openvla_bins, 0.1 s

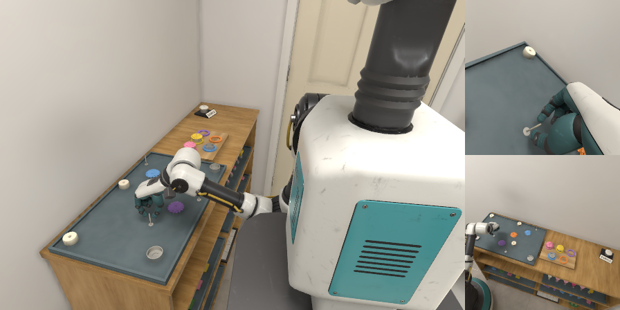R -255 180 823, -13 84 52, -99 -14 0, 5, tips 15 32 124, 16 61 125, 6 44 74, -10 40 66, -21 39 60. Base. Camera 650, 4 -85 -52

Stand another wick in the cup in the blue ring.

128 128 128 128 128 128 14 128 128 128 128 128 128 128 128 128 128 128 128 128 128 128 128 128 128
